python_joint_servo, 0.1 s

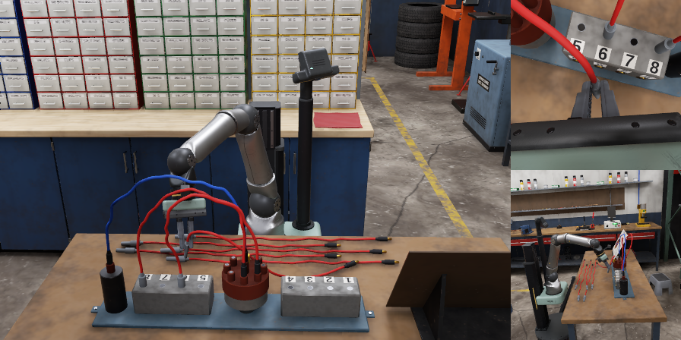R joints 30 14 5 84 15 61 -49, 577 -201 147, 44 6 -90, 31 -95 8, 12. Torso joints 249. Base. Camera 1818 38 917, -91 -4 -41, -3 100 -2
arm.servo_j([0.525, 0.244, 0.087, 1.464, 0.261, 1.062, -0.864])
arm.gripper.move(0.012)
torso.move(0.249)
base.move(0.000, 0.000, 0.000)

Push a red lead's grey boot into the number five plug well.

arm.servo_j([0.479, 0.172, 0.096, 1.600, 0.342, 0.793, -0.690])
arm.gripper.move(0.000)
